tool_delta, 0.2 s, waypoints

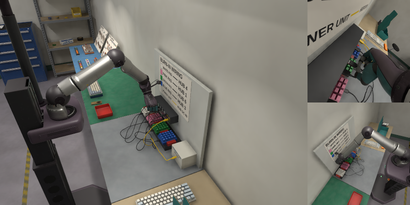R -13 875 1237, 6 100 2, 40 -1 -92, 0, tips 18 36 107, 19 50 108, 7 45 63, -10 43 55, -22 42 50. Base. Camera 1838, -1 54 84, 100 2 0

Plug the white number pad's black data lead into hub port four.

R504500500501501500500t501511494i502490493m500500500r500500500l501499501 B500500500
